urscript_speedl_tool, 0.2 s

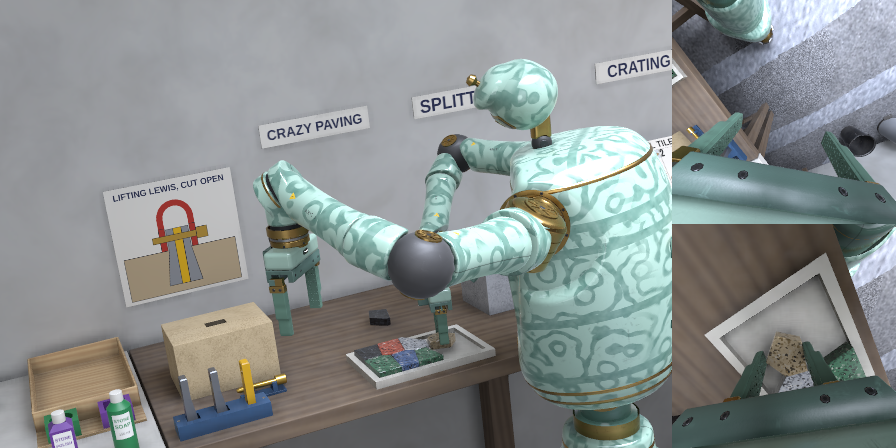R 133 769 1913, 0 100 0, 3 0 -100, 51. L -125 500 1407, 0 100 0, -36 0 -93, 110. Base. Camera 1608, -3 25 97, 99 14 0

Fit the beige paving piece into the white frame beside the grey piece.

speedl(in_tool([-0.008, 0.000, 0.015, 0.00, 0.00, 0.00]), a=5) # right
rq_move(161) # right
speedl(in_tool([0.000, 0.000, 0.000, 0.00, 0.00, 0.00]), a=5) # left
rq_move(0) # left
set_base([0.000, 0.000, 0.00])
